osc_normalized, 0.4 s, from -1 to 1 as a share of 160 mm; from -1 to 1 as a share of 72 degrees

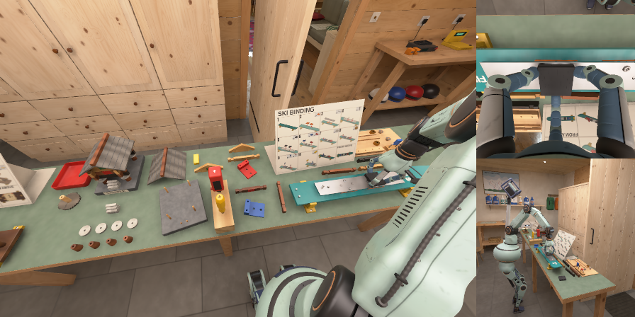R 320 -422 90, -2 -1 -100, 50 87 -2, 58, tips 0 -38 147, 34 19 146, -30 18 146. Base. Head -9 52. Camera 47 199 678, 61 -9 -78, -15 -99 0

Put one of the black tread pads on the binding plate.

[0.000, 0.005, -0.019, 0.000, 0.000, 0.000, 0.39, 0.000, 0.000, 0.000, 0.007, -0.007, 0.004, -0.007, -0.001, 0.006, 0.000, 0.000, 0.000, 0.000, 0.000]
